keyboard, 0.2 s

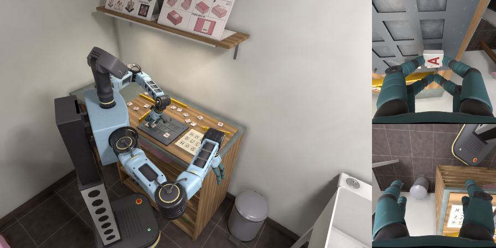R 143 804 629, 0 100 0, -83 0 55, 112, tips 19 -66 131, 19 66 131, -19 66 131, -19 -66 131. L -181 900 1092, -39 90 21, -61 -8 -79, 27, tips 19 21 130, 19 -23 131, -19 -5 126, -19 5 126. Base. Camera 967, 3 64 77, 100 -5 0

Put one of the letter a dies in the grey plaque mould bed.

L> f8 x14
